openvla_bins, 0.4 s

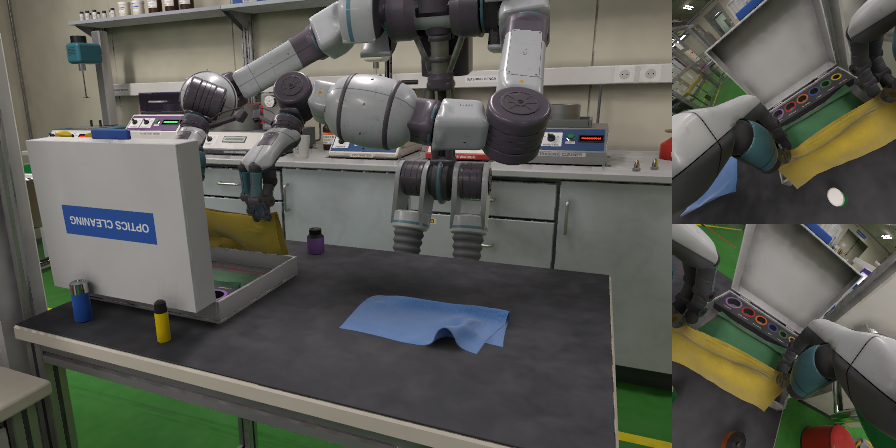R -322 -41 1176, 3 97 24, -43 23 -87, 0, tips 23 52 151, 30 71 153, 6 69 152. L -147 -25 1096, 2 97 24, 43 -23 87, 0, tips 22 -52 151, 29 -69 154, 6 -69 152. Base. Camera 377, -3 -97 -25

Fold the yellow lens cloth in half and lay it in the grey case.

120 137 113 128 128 128 0 128 128 128 128 128 128 128 128 128 120 137 114 128 128 128 0 128 128 128 128 128 128 128 128 128 128 128 128
